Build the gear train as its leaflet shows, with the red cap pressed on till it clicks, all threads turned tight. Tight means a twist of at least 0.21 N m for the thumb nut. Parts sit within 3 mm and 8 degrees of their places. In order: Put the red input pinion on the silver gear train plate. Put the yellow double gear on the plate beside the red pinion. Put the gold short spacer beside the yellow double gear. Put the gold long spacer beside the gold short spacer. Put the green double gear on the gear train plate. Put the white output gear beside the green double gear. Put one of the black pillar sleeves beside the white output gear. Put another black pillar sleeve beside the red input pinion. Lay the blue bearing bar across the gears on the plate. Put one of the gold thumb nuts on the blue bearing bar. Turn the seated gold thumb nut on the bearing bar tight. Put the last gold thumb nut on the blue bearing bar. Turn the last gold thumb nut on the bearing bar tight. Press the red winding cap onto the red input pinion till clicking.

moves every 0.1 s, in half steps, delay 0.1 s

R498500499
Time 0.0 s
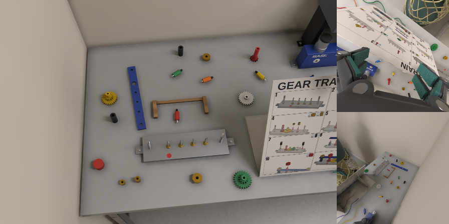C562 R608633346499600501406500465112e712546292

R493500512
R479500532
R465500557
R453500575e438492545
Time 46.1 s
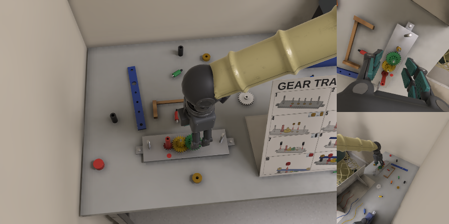C562 R516681332500600500531500405060e620566332

R554456564500444500500e578512511
R559476573500438500500e577524513
R560492576498436499500e570532512
R558504575498434499500e562536512
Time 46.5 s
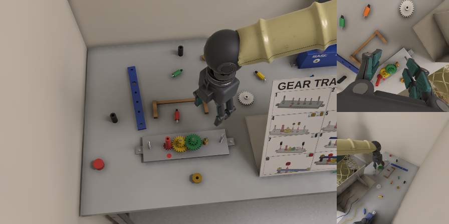C562 R528672346500600500568500427065e637567334

R561514571500434500500e560540512
R564524567500436500500e559540509
R569534558500440500500e558542508
R572548545500444500500e557542505
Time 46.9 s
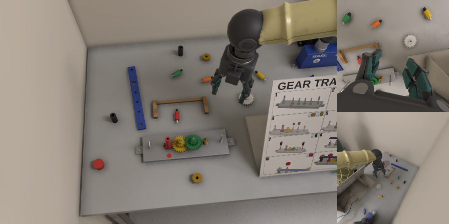C562 R542676362500600500595500468065e651576336

R567556531500456500500e552536503
R559558519501474498500e544536502
R544550512503488500500e530526501
R526542506e514518501
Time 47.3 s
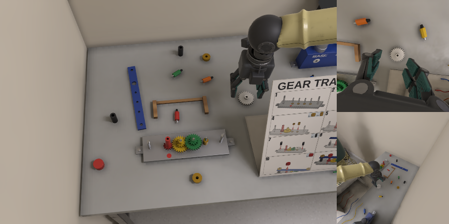C562 R556688368500600500600500495065e662585337

R512526504500500500500e506512502
hold
R500502500
hold
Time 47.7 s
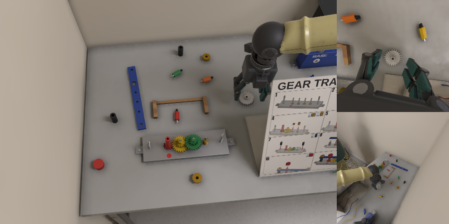C562 R558693369500600500600500496065e665587338

hold
hold
R499510502500512500500
R498520506500524500500
R499528504500520500500
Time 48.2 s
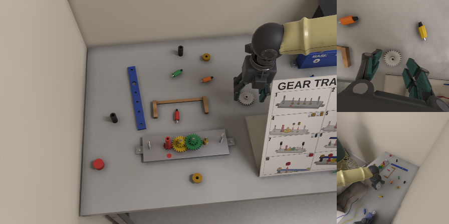C562 R558694369500600500600500493065e664588338

R500530500500510500500
R500524497e496518505
R498514499
R500506500
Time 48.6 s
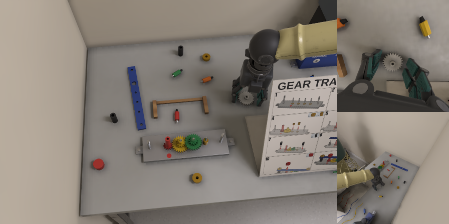C562 R558700370500600499599500483065e663590339

R500502500
R498500499500500500474
hold
hold
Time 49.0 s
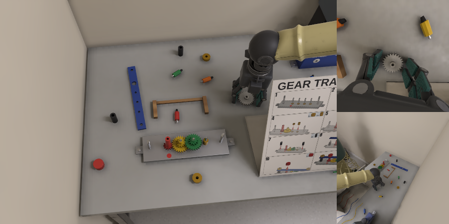C562 R558701370500600500599500483063e662591339

hold
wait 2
R498478499
R496456499500504500500
R482436491501514498500e496464492
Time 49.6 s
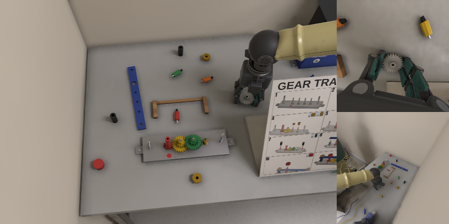C562 R558699370500600500599500483049e663590339

R465428483501528498500e482462493
R449430474500546500500e467456494
R441436468500558500500e457454493
R442448461500564500500e454456494
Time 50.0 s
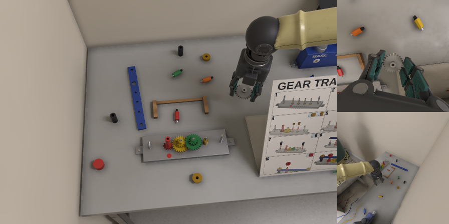C562 R551685366500600500593500462049e659581337

R445460453499566502500e455458492
R447470448499566502500e453460491
R451476443500566500500e456464491
R452482438500566500500
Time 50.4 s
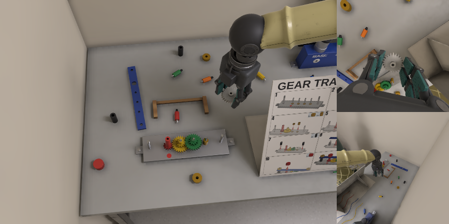C562 R539675356499600500563500422049e649572335

R451490433499566502500
R453506427499562502500e446468488
R457522425500556500500e442478489
R467538435500540500500e448492494
